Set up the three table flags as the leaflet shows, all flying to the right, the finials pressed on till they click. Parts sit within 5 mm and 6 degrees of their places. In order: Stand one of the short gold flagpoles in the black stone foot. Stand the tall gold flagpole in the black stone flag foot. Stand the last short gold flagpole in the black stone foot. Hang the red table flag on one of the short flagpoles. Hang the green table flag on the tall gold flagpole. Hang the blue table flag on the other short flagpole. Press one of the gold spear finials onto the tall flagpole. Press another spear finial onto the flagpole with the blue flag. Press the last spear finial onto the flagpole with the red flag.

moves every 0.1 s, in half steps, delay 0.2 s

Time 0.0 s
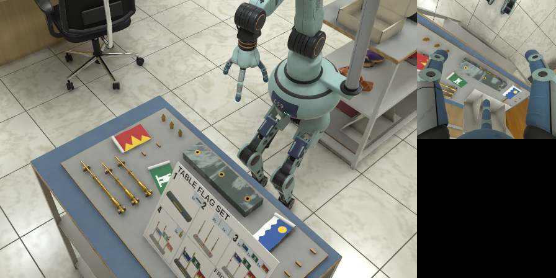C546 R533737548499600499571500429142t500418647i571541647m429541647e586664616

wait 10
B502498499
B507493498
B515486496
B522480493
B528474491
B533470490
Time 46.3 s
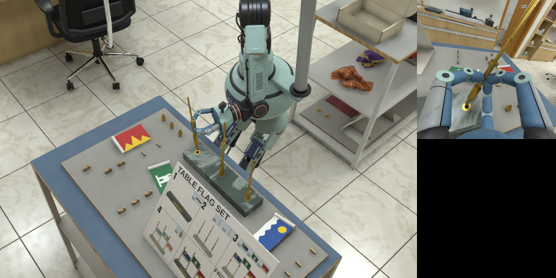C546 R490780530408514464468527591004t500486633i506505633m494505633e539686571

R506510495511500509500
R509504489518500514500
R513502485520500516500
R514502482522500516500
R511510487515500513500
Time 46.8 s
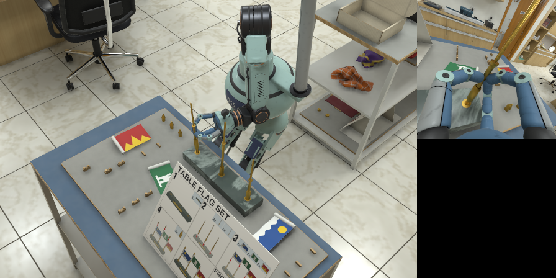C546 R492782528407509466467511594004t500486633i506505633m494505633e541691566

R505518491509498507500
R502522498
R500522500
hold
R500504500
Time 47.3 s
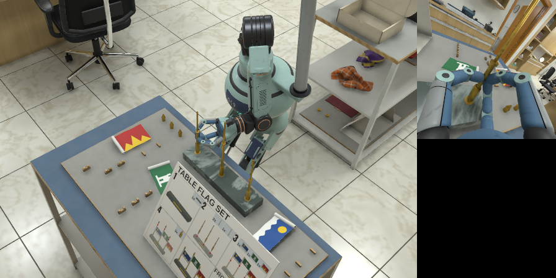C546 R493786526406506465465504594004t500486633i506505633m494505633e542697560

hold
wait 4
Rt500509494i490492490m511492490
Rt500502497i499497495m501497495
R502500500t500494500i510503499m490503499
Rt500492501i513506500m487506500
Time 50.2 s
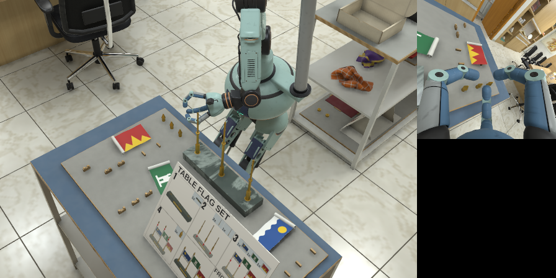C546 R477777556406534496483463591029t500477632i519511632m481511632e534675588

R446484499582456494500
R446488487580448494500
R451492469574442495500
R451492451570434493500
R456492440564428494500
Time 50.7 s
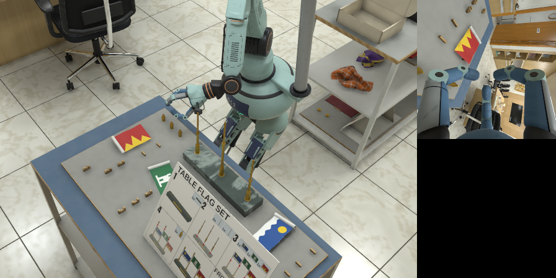C546 R464774555410542487456417535029t500477632i519511632m481511632e530670600

R463492429560420496500
R471492429554418497500
R479492434550416495500
R484496445546418495500
R489502453546420499500
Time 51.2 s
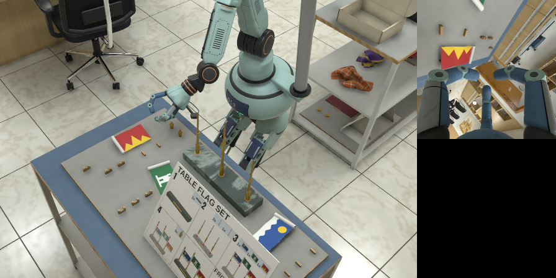C546 R455773536431559459460421454029t500477632i519511632m481511632e527668608

R490508459548422501500
R490512463549420503500
R489516467549416505500
R487520475549414505500
R484524483549414505500
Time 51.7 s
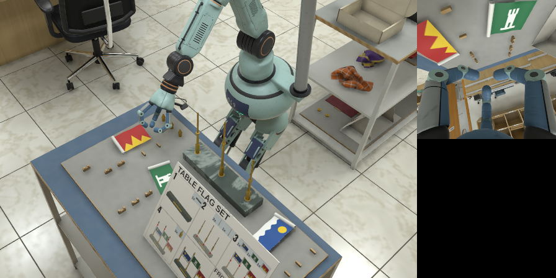C546 R453775525465580452515454413029t500477632i519511632m481511632e520672603

R483524490545416506500
R481526494543416504500
R480528498542414500500
R480530502542414498500
R482530504540414494500
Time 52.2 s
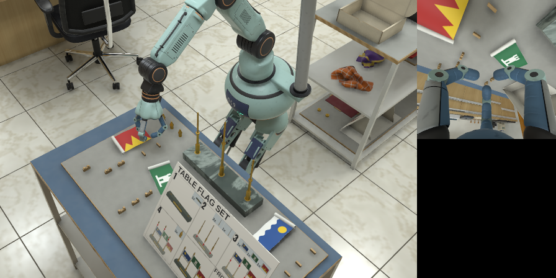C546 R448783522493597478586494449029t500477632i519511632m481511632e507684591

R484528506537416490500
R485526508537420486500
R489526507535422484500
R493526507530430481500
R499520506526442481500
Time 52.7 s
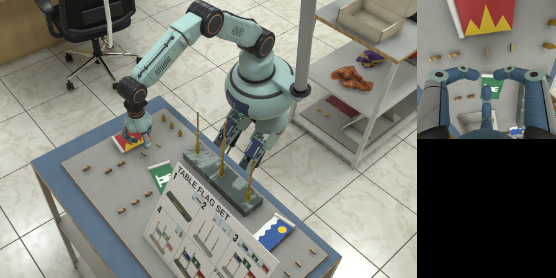C546 R444790524506599515597491523029t500477632i519511632m481511632e496705577

R500514504519460486500
R502508502509476491500
R500504502504490496500
hold
R500500500
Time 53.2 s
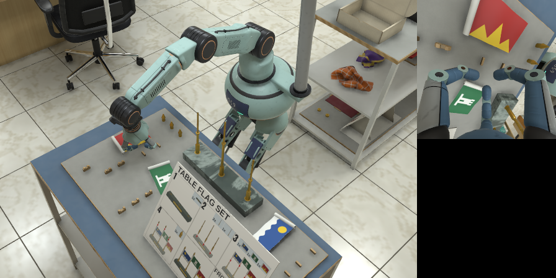C546 R444794526509595531583476551029t500477632i519511632m481511632e494717570

hold
B500499500
B502493500
B506485500
B509477500
B511472500
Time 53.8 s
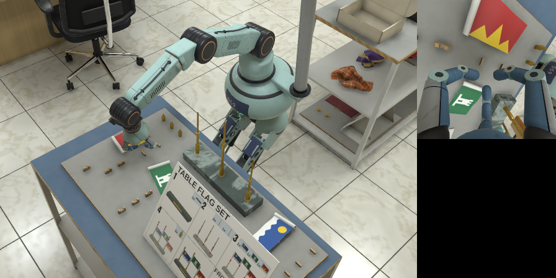C546 R442793527508594532583476551029t500477632i519511632m481511632e491717572

B511472500
B510475500
B508481500
B504490500
hold
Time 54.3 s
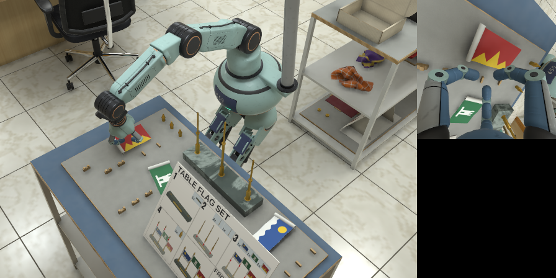C546 R428794535509594532583475551029t500477632i519511632m481511632e478717579

hold
hold
hold
hold
hold
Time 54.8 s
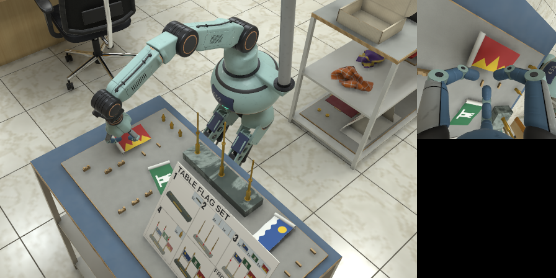C546 R428794535509594532583476551029t500477632i519511632m481511632e478717579

hold
hold
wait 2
R494506503
R484516506500502498500
R471528511
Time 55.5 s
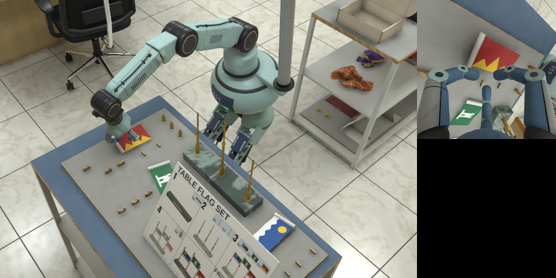C546 R427795535509594532583475551029t500477632i519511632m481511632e477717579

R463536516498504496500
R463542516498504496500
R469542515498504498500
R483538514
R497534512
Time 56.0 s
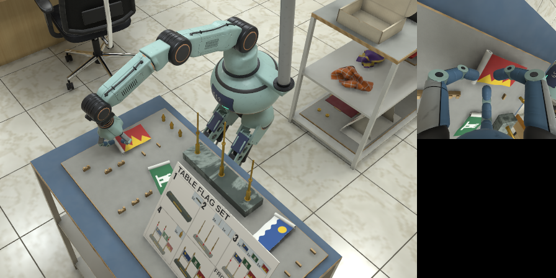C546 R418805539512595530584474548029t500477632i519511632m481511632e471728580

R503522510500500500500
R505512508
hold
hold
hold
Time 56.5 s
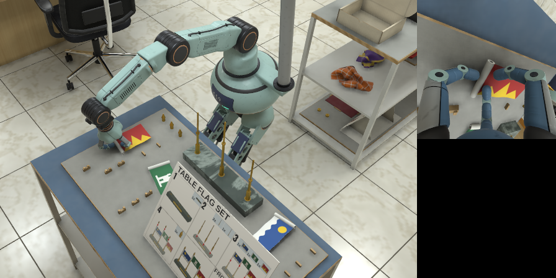C546 R419809541512595530584474548029t500477632i519511632m481511632e470727581

hold
Rt500505500i496498500m504497500
hold
Rt500505500i496498500m504497500
Rt500504500i496498500m504498500
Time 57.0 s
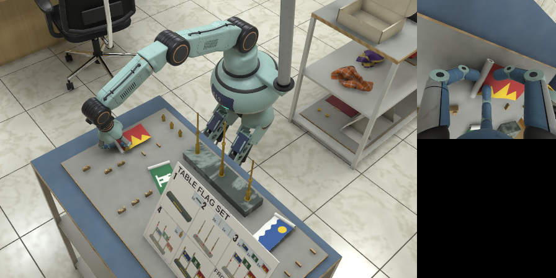C546 R419809541512595530584474548023t500481632i517509633m483510633e470727581

Ri496498500m504498500
Rt500503500i496498500m504498500
Rt500504500i496498500m504497500
Rt500499500i496498500m504497500
Ri496497500m505497500
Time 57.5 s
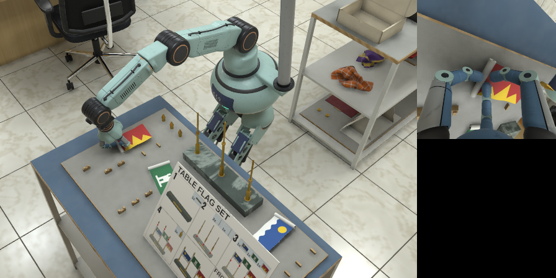C546 R419809541512595530584474548012t500486633i511507633m489507633e470727581

Rt500498500i496497500m505497500
Ri496497500m505497500
Ri495498500
Rt500503499i497499498m503499498
Rt500504498i496499496m504498496
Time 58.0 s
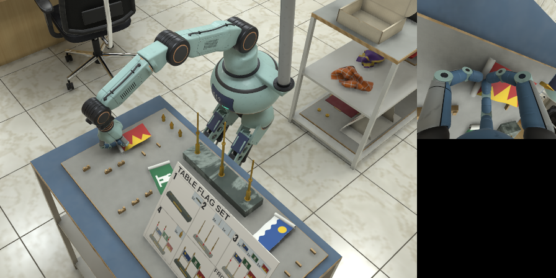C546 R419809541512595530584474548004t500484633i507503634m494503634e470727581

hold
Ri496499497
Rt500503501i496499500m503500500
hold
Rt500504501
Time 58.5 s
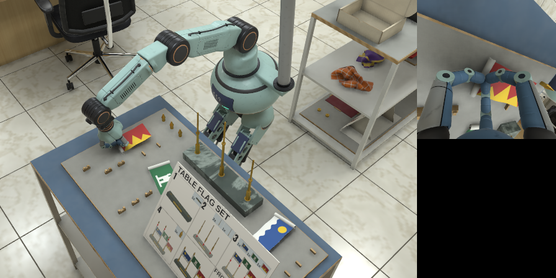C546 R419809541512595530584474548001t500489632i507503633m494502633e470727581

Rt500505500
Rt500505500
R500498500t500503499i497499498
R500494500t500502498i494497496m506497496
R500494500t500503497
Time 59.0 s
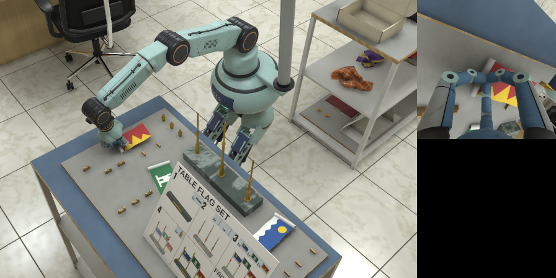C546 R419809541512595530584474548000t500492634i507504635m494503634e470727581

R500494500t500503498
hold
hold
Rt500503498
hold
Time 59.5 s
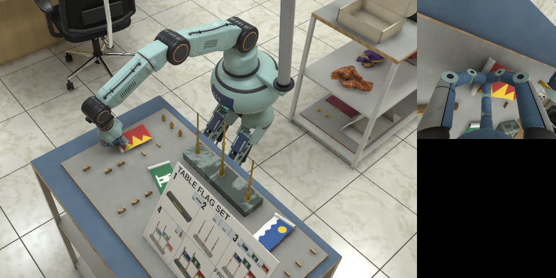C546 R419808541512595530584474548000t500492633i506503634m494503634e470727581

Rt500501498i495498496m504498496
Rt500495499i502502497m497502498
Rt500489500i510506498m490507499
Rt500487501i512508499m487508499
Rt500491500m490506500
Rt500496500
Ri503501500
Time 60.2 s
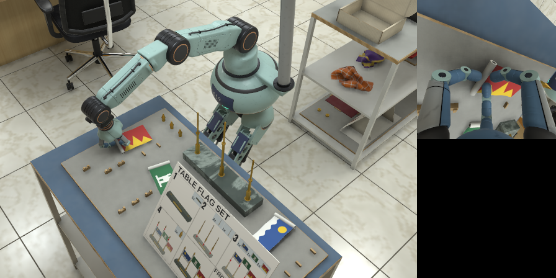C546 R419808541512595530584474548024t500479633i516510632m483510632e470727581

hold
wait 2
R500496498
R498490496
R497484494
R497482494
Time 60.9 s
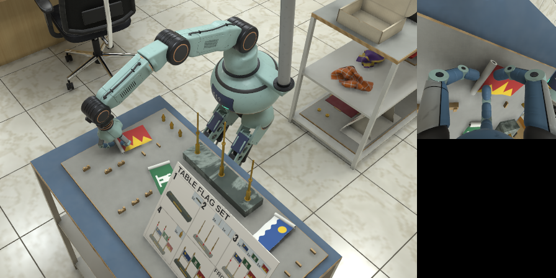C546 R418806540512595530584474548028t500478633i519511632m481511632e470727581

R498484496
R498488498
R500494498
hold
hold
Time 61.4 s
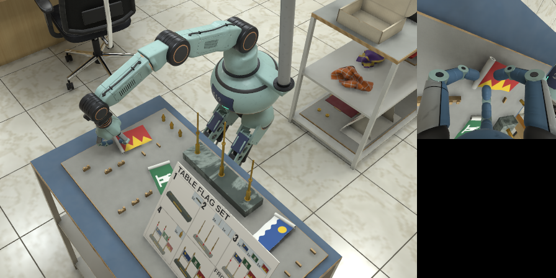C546 R418803539512595530584474548028t500478633i519511632m481511632e471727581

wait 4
R500506502
R500512504502500500500
R503520506
R505526508502500500500
R505522510
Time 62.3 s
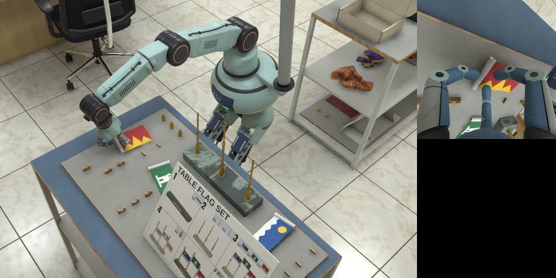C546 R418805540513594531584473548028t500478633i519511632m481511632e470728580

R505514508
hold
hold
hold
hold
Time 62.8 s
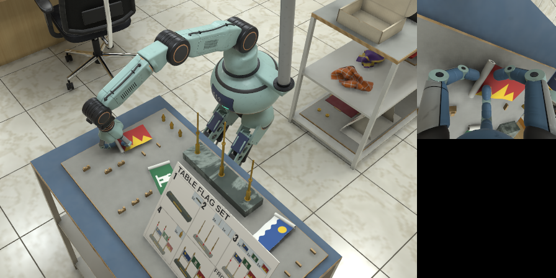C546 R419809541513594531584473548028t500478633i519511632m481511632e471727581

Rt500506500i496498500m504498500
hold
Rt500505500i496498500m504498500
Rt500504500i496498500m504497500
Rt500504500i496498500m504497500
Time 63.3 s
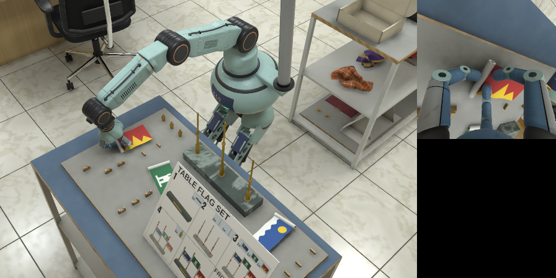C546 R419809541513594531584473548020t500483633i516509632m484509632e471727581

Rt500501500i496498500m504497500
Rt500499499i496497500m499500500
Ri496497500
Ri496497500
Rt500502499i499499499m502499499
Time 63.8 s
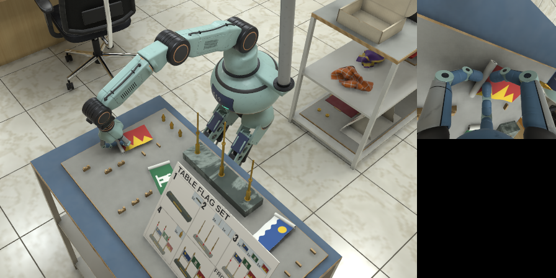C546 R419809541513594531584473548014t500483633i511507633m487508633e471727581

Rt500504498i498498498m505497498
Ri499498497
Rt500504498
R500498500i498497498
R500494500
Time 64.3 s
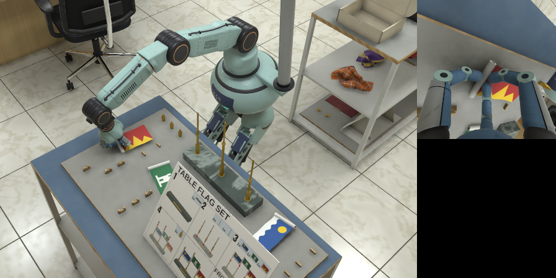C546 R419809541513594531584473548011t500483633i509507632m490507632e471727581

R500492500
R500494500
R500496500
hold
hold
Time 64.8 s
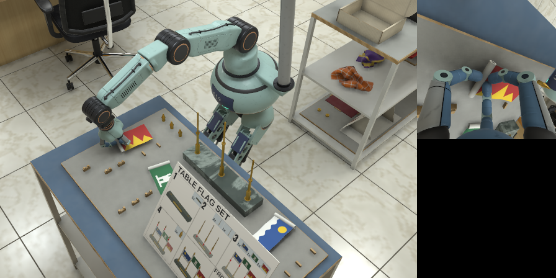C546 R419807541513594531584473548011t500483633i509507632m490507632e471726581

hold
R500494500t500506496i496496496m504497497
R500488500t500509494i492494493m507495494
R500472498500504502500t500510494i491493492m508494493
R502456496496514504500i492493494m507494494
R509444491487542509500
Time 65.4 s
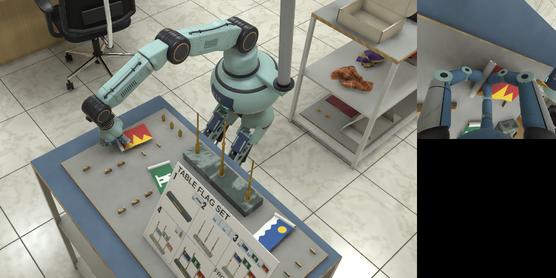C546 R419805541512594531584473547009t500483633i507507631m492507630e471725581

R517438484477570514500
R522440482473584515500
R524444479473588513500
R528446475471590511500t500506497i493496496m507497497
R529450473471590509500m507498497
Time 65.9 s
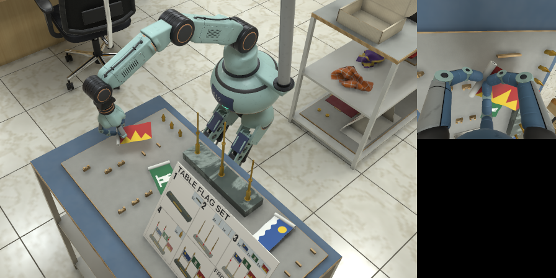C546 R424789536512599503599488492000t500491629i505503629m493502629e477703591

R531452473468588505500t500502503i499500503m501501504
R534452475468588503500i498500503m502501504
R532454481466588501500t500503502
R523466490474564499500t500501499i499499499m501500499
Rt500504497i495497496m504498497
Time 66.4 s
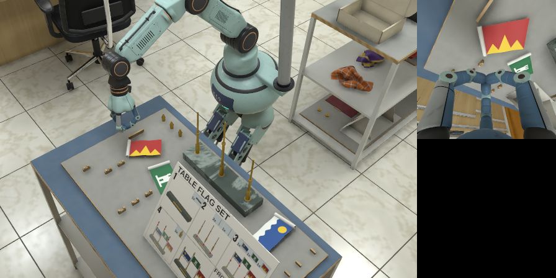C546 R432776529496595469562478425000t500491634i506504634m493503634e492681603

R500500498498504498500t500504497
hold
hold
R498506500502490500500i496497497
R492514501506478499500t500500498i499499498m501500498
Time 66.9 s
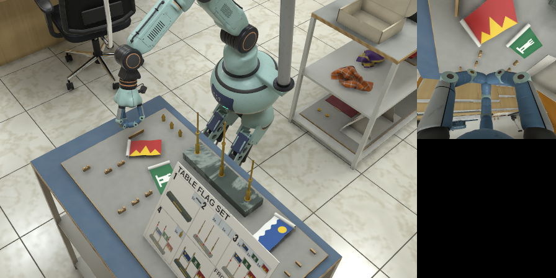C546 R433774528493593464553473419000t500492633i506504633m493503633e494679605

R486526501512462497500t500493499i507504499m494504499
R480538502516444494500t500487501i512507500m489507500
R478548504516430494500t500488501i512507501m489507501
R478552504513422493500t500493500i508505500
R480554506511418489500i504502500
